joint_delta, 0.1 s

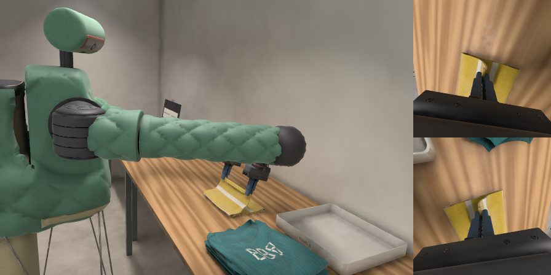R joints 89 24 -105 87 105 -83 -30, 776 -14 98, -31 0 -95, -95 -1 31, 4. L joints 67 40 -73 93 86 -103 -38, 773 205 97, -31 -1 -95, 95 1 -31, 4. Torso joints 692. Base. Camera 29 -1081 644, 43 87 -23, 90 -43 5

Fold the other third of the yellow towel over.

R479476504430522473455496 L501473491435512488468496 B500500500
